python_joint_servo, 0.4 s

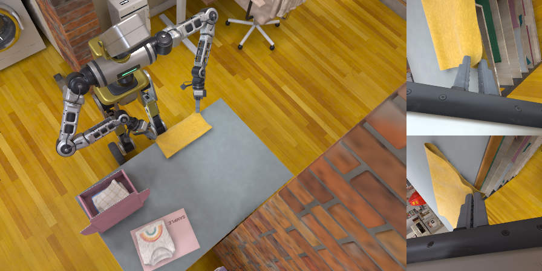R joints 37 42 -83 136 7 -67 -37, 324 -19 18, 54 47 -70, -53 -46 -72, 1. L joints 83 99 -130 137 15 -18 136, 314 269 18, 60 -39 -70, -58 38 -72, 14. Torso joints 436. Base. Camera 964 -306 1546, -30 30 -90, 57 81 8
right.servo_j([0.647, 0.725, -1.443, 2.382, 0.121, -1.171, -0.645])
right.gripper.move(0.001)
left.servo_j([1.441, 1.735, -2.263, 2.392, 0.267, -0.306, 2.381])
left.gripper.move(0.014)
torso.move(0.436)
base.move(0.000, 0.000, 0.000)

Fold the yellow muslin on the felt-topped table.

right.servo_j([0.647, 0.726, -1.444, 2.383, 0.119, -1.171, -0.645])
right.gripper.move(0.000)
left.servo_j([1.410, 1.761, -2.231, 2.402, 0.301, -0.296, 2.338])
